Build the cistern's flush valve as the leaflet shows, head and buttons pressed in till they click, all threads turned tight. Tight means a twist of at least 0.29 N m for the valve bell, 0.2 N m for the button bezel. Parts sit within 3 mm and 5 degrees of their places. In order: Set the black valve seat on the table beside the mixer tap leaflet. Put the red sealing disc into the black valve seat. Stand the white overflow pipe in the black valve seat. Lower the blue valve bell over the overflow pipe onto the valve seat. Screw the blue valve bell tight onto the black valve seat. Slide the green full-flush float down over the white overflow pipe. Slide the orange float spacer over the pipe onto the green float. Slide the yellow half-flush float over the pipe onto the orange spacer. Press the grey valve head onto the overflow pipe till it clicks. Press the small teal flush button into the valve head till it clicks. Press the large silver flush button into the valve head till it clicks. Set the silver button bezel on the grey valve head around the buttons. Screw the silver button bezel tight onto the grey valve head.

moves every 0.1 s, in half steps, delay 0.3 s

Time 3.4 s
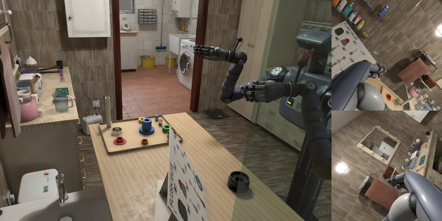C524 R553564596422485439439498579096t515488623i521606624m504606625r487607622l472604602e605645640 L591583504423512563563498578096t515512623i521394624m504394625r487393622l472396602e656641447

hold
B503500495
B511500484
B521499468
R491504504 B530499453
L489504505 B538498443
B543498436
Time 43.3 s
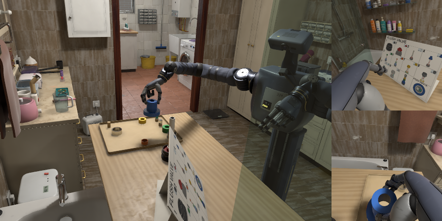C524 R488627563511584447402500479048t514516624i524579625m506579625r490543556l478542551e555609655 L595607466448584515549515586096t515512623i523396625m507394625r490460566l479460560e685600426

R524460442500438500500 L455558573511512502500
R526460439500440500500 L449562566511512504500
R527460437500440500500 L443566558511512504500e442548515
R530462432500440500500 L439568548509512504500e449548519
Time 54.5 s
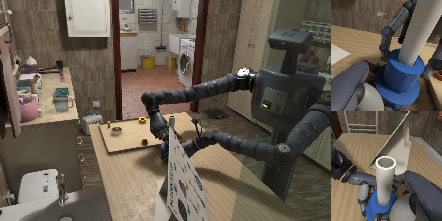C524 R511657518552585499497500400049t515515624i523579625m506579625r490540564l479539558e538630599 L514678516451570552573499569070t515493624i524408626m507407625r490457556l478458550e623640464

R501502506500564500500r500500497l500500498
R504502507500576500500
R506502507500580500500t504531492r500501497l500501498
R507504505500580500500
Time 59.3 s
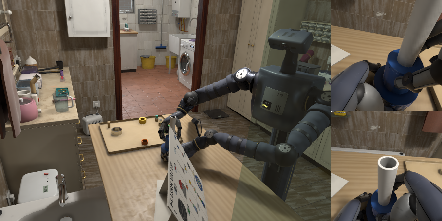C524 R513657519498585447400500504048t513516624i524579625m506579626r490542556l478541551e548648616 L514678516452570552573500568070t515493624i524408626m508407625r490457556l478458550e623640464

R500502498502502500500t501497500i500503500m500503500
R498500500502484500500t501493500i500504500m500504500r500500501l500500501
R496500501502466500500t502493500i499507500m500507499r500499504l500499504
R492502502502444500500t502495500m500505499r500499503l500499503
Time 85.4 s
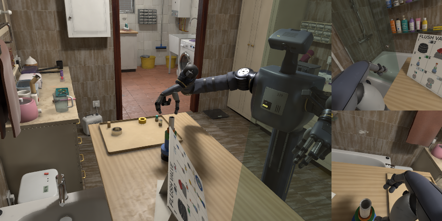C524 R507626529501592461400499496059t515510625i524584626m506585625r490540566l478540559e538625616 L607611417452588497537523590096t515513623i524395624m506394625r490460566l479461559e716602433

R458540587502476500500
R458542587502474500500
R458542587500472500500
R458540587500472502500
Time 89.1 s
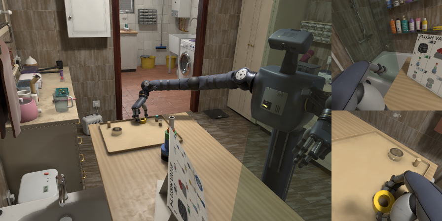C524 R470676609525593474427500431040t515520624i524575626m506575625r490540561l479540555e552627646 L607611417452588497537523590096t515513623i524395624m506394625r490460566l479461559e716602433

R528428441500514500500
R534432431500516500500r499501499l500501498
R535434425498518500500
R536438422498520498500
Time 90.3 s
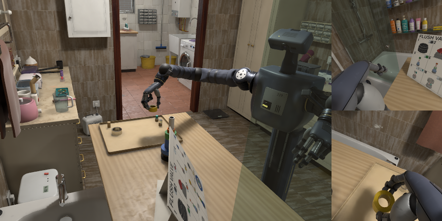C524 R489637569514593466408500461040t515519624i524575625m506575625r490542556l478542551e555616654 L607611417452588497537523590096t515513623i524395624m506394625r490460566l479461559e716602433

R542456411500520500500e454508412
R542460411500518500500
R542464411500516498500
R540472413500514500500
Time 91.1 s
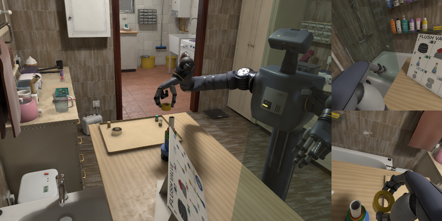C524 R507619528503593464400500492040t515519624i524575625m506575625r490542556l478542551e536621611 L607611417452588497536523590096t515513623i524395624m506394625r490460566l479461559e716602433

R506514489
R503510495
hold
R500500500
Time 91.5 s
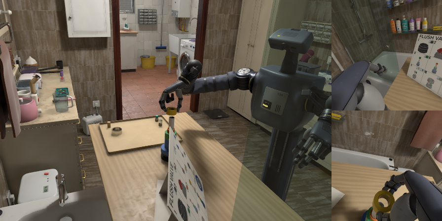C524 R512620519502593464400500494040t515519624i524575625m506575625r490542556l478542551e535622605 L607611417452588497537523590096t515513623i524395624m506394625r490460566l479461559e716602433

hold
hold
R500506502
R500512502502500500500
R500516500
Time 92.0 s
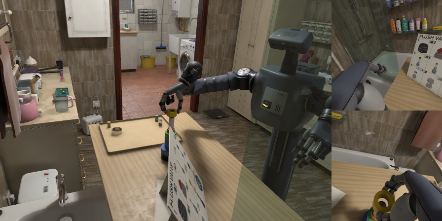C524 R512621518502593463400500493040t515519624i524575625m506575625r490542556l478542551e535622605 L607611417452588497537523590096t515513623i524395624m506394625r490460566l479461559e716602433

R500518500
R500516500
R500510500
hold
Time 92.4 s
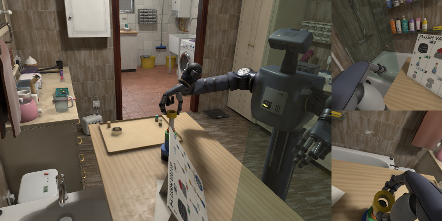C524 R512623518502593464400500493040t515519624i524575625m506575625r490542556l478542551e536623605 L607611417452588497537523590096t515513623i524395624m506394625r490460566l479461559e716602433

R500502500
hold
hold
R500508502
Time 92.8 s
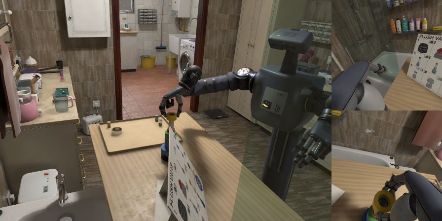C524 R512626518502593464400500493040t515519624i524575625m506575625r490542556l478542551e536624606 L607611417452588497537523590096t515513623i524395624m506394625r490460566l479461559e716602433

R500520502e502502508
R500534500
R500544500
R502542500
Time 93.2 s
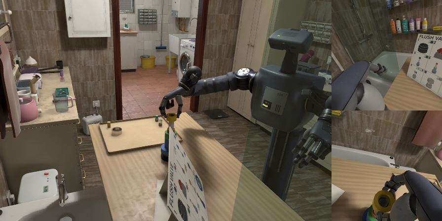C524 R512627518502593464400500493040t515519624i524575625m506575625r490542556l478542551e536625606 L607611417452588497537523590096t515513623i524395624m506394625r490460566l479461559e716602433

R500534500
R500522500502502500500
R500512500t501513498i499493499m500494499r500501500
R500506500500500500500t500504500i500498500m500498500
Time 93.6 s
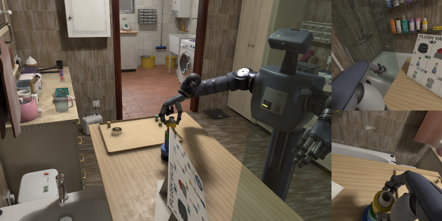C524 R512637518502593464400500493040t515519624i524575625m506575625r490542556l478542551e538629609 L607611417452588497537523590096t515513623i524395624m506394625r490460566l479461559e716602433

R500504502t500499500i500501500m500501500r500499500
Rt500498500i500502500m500502500r500499500
Rt500497500i500503500m500503500
Rt500496500i500504500m500504500
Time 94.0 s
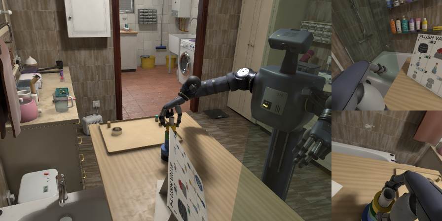C524 R512638518502594465400500494042t515518625i524576626m506575625r490542556l478542551e538630610 L607611417452588497537523590096t515513623i524395624m506394625r490460566l479461559e716602433

Rt500495500i500505500m500505500r500500503l500499504
Ri500503500r500499504l500499503
Rr500499507l501498506
R500496500l500499503
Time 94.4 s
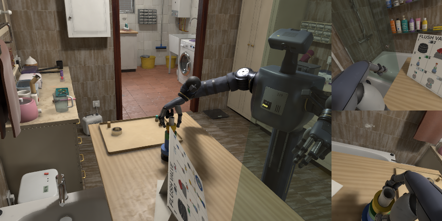C524 R512639518502594465400500494051t515514625i524580626m506580625r490542557l478541551e538630610 L607611417452588497537523590096t515513623i524395624m506394625r490460566l479461559e716602433

R500486500r500500504l500500503
R500474500r500500502l500500502
R500454500r500500502
R500438500t500497500i499503500m500503500
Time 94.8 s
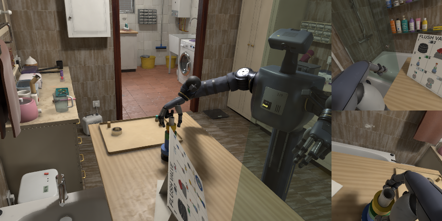C524 R512637519502594465400500494055t515512625i524582626m506582625r490541564l478540557e538629609 L607611417452588497537523590096t515513623i524395624m506394625r490460566l479461559e716602433

R500442502l501500501
R501456506
R502478520i500501500
R504498536502502500500l500499501e501494534
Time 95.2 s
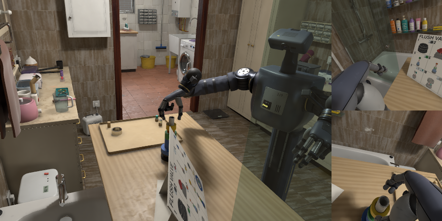C524 R512626519502594465400500494059t515510625i524584626m506584625r490540566l478540558e536624606 L607611417452588497537523590096t515513623i524395624m506394625r490460566l479461559e716602433

R504522554
R504542567504502499500
R506558574506504501500
R506566576506506501500
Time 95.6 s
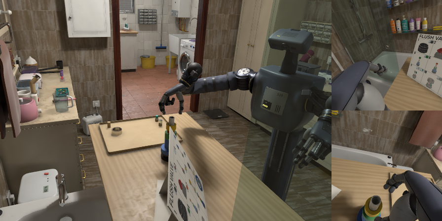C524 R513625526502594465400500495060t515509625i523585626m506584625r490540566l479539560e537623613 L607611417452588497537523590096t515513623i524395624m506394625r490460566l479461559e716602433

R506570574506506499500
R508572572506506499500
R507574568506506501500
R505576562506504501500
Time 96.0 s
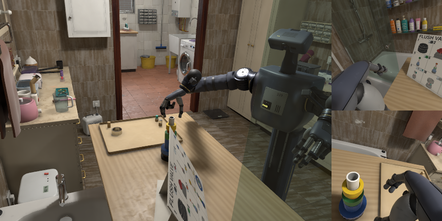C524 R514640543501595470400500499060t515509625i523585626m506584625r490540566l479539560e544626632 L607611417452588497537523590096t515513623i524395624m506394625r490460566l479461559e716602433

R505574550
R504566538504502499500e525478542
R503548522
R500530508
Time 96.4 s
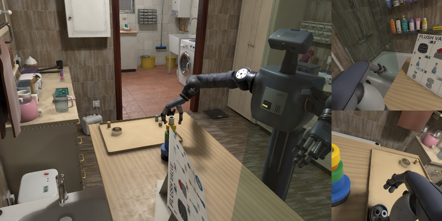C524 R515656557499596473400500502060t515509625i523585626m506584625r490540566l479539560e553623648 L607611417452588497537523590096t515513623i524395624m506394625r490460566l479461559e716602433

R500514502
hold
hold
R500508498
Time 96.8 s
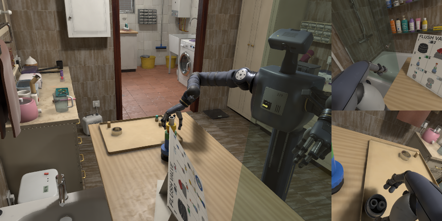C524 R515664560500597474400500503060t515509625i523585626m506584625r490540566l479539560e555622652 L607611417452588497537523590096t515513623i524395624m506394625r490460566l479461559e716602433

R499518494
R500528492
R500534490t500504500i500496500m500496500
R500530492t500512500i500488500m500488500
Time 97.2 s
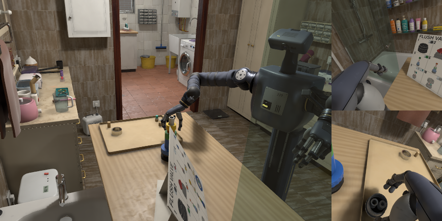C524 R515666559500597475400500503060t515509625i523585626m506584625r490540566l479539560e555623651 L607611417452588497537523590096t515513623i524395624m506394625r490460566l479461559e716602433

R501522494m500488500
Rt500511500i500488500m500489500
R500504500t501501499i500499499m500499499
Rt501508499i500497499m500496498r500500499l500501498
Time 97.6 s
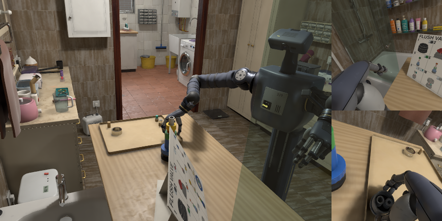C524 R515672557499597474400500503044t515517625i524576626m506576626r490540566l479539560e554627649 L607611417452588497537523590096t515513623i524395624m506394625r490460566l479461559e716602433

R502504500t502515497i499494498m500493497r500500497l501500497
Rt501518497i499492499m500492498l501500497
Ri499491499m500490498r500500497l501501497
R500500500r500500497l501501497
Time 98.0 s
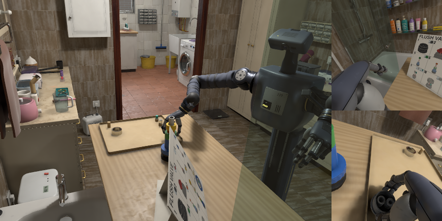C524 R515672557499597474400500503043t515517624i524575625m506576625r490540565l479539558e555627649 L607611417452588497537523590096t515513623i524395624m506394625r490460566l479461559e716602433

R500492500
R500480500r500500497l500500498
R500454498500502500500
R501430496500504500500r500501497l500500498
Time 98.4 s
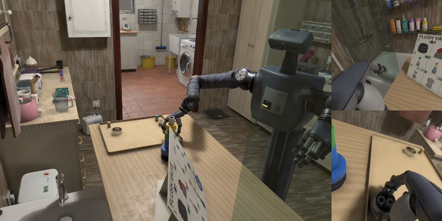C524 R515672557500597475400500503042t515517624i524574625m506576626r490540561l479540555e554627649 L607611417452588497537523590096t515513623i524395624m506394625r490460566l479461559e716602433

R500414492500506500500
R499408488500508500500
R500406480500510500500t502518497r499501498l500501499
R498406474500512500500e460496437
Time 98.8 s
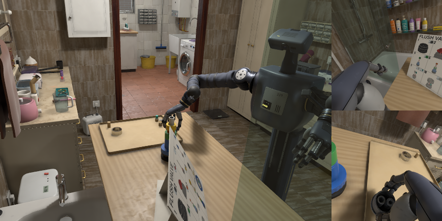C524 R515660557499597474400500505042t515517624i524574625m506575626r490541558l479540553e553625648 L607611417452588497537523590096t515513623i524395624m506394625r490460566l479461559e716602433

R497408466500512500500e455486426
R497410458500512500500e454468422
R497416449500512500500r500501499l500501499e457448417
R495422442500512500500e463432422
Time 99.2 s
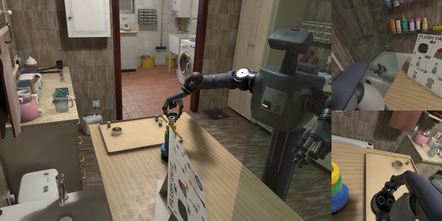C524 R515637551496597474401500514042t515517624i524574625m506576626r490542556l479541551e543624633 L607611417452588497536523590096t515513623i524395624m506394625r490460566l479461559e716602433

R496432433500510500500e470424421
R494440426500510500500e479424423 Le500502500
R494456424500508500500e488432425 Le500504500
R494474426500506500500e494444436
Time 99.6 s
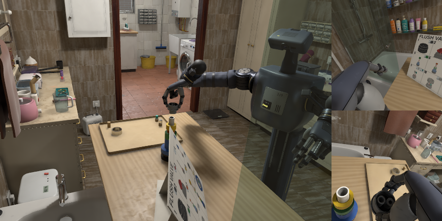C524 R514621540494597475403500522042t515517624i524574625m506576626r490543556l478542551e537614620 L607611417452588497536523590096t515513623i524395624m506394625r490460566l479461559e716602433

R495492438498504500500e500458451 Le502494502
R496506454498502502500e501472467
R498514474e501486485
R500514490e501492496
